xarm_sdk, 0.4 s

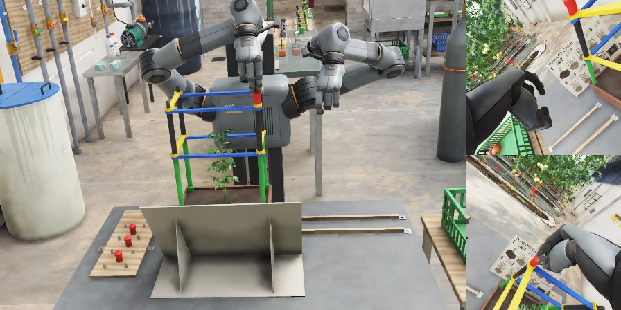R 506 57 511, 9 3 -100, 100 4 9, 0, tips 18 44 122, 24 56 125, 6 48 123, -13 41 63. L 435 247 401, 1 1 -100, -98 18 0, 14, tips 17 -25 107, 26 -68 109, 6 -43 75, -13 -40 67. Base. Camera 1858 151 910, -91 -12 -40, -9 99 -8
right.set_servo_cartesian([505.8, 57.0, 511.0, 174.9, -1.5, 92.3])
right.set_gripper_position(0)
right.move_thumb(17.5, 43.8, 121.7)
right.move_index(24.3, 56.5, 125.3)
right.move_middle(5.6, 48.1, 123.4)
right.move_ring(-13.3, 41.1, 63.0)
left.set_servo_cartesian([435.4, 247.4, 401.5, -179.8, 0.4, -100.4])
left.set_gripper_position(125)
left.move_thumb(17.3, -25.0, 107.3)
left.move_index(25.9, -67.7, 109.3)
left.move_middle(5.6, -43.5, 74.8)
left.move_ring(-13.1, -40.4, 66.8)
base.move(0.0, 0.0, 0.0)

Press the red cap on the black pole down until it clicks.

right.set_servo_cartesian([509.8, 57.0, 509.7, 176.3, -0.7, 92.4])
right.move_thumb(17.5, 43.4, 122.0)
right.move_index(24.2, 52.5, 123.8)
right.move_middle(5.6, 49.4, 123.8)
right.move_ring(-13.3, 41.1, 63.1)
left.set_servo_cartesian([438.8, 247.7, 400.4, -180.0, 0.4, -100.4])
left.set_gripper_position(127)
left.move_thumb(17.2, -25.0, 107.3)
left.move_index(26.0, -67.8, 109.3)
left.move_middle(5.6, -43.5, 74.2)
left.move_ring(-13.1, -40.4, 66.9)
